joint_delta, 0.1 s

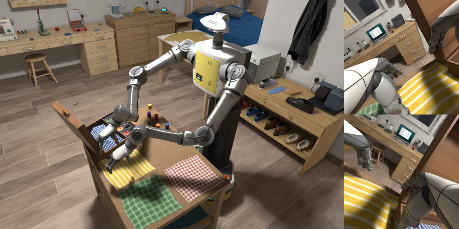R joints 65 26 -79 72 35 -55 80, 792 -31 95, 3 10 -99, 100 -2 3, 101, tips 9 -7 134, 25 109 136, 3 111 135, -12 110 131. L joints 47 22 -43 74 23 -64 50, 790 115 93, 2 -10 -99, -100 1 -2, 101, tips 9 8 134, 25 -110 136, 6 -110 135, -11 -110 131. Torso joints 778. Base. Camera 1033 959 1054, -46 -66 -59, -83 55 2

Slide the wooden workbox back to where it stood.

R503481498474511516485501t500500500i500500500m507501500r500500500 L500503502489503512493499t500500500i500500500m500500500r500500500 B500500500
